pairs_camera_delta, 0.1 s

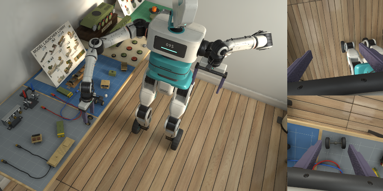R -341 130 1680, -9 67 73, -36 67 -65, 72. L 331 -50 1452, -9 67 74, -91 -35 22, 128. Base. Camera 2191, 9 -67 -74

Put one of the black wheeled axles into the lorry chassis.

R: position x=+0 y=+2 z=+1 rotation rx=+0.5 ry=-4.0 rz=-4.4 | base forward=+0 left=+0 turn_left=+0.0
